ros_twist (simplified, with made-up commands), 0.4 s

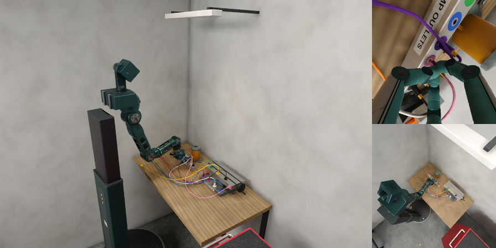R 569 1 914, 72 -9 -69, 68 -8 73, 0, tips 0 1 145, 9 5 151, -9 5 151. Base. Camera -559 -1320 1940, 59 71 -37, 77 -64 2

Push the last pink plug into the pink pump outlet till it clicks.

twist: {linear: {x: 0.000, y: 0.000, z: -0.010}, angular: {x: 0.00, y: 0.00, z: 0.00}}
gripper: {position: 0.033}
thumb: {thumb_x: 0.000, thumb_y: 0.000, thumb_z: 0.000}
index: {index_x: 0.000, index_y: 0.000, index_z: 0.000}
middle: {middle_x: 0.000, middle_y: 0.000, middle_z: 0.000}
cmd_vel: {linear: {x: 0.000, y: 0.000}, angular: {z: 0.000}}
